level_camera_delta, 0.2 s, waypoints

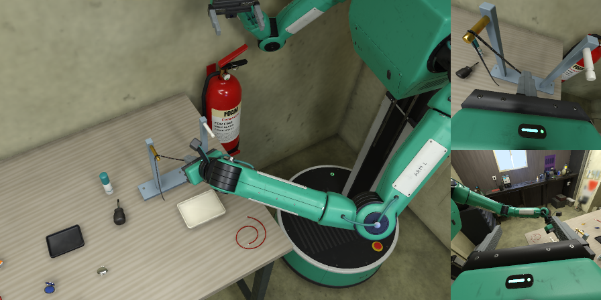R 48 670 923, 23 19 -95, -97 -4 -24, 110. L -93 973 706, -51 56 65, 78 0 62, 0. Camera 2002, 1 80 61, 100 -1 0

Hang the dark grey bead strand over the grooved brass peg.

R500500500500500500500 L481546488500500500500
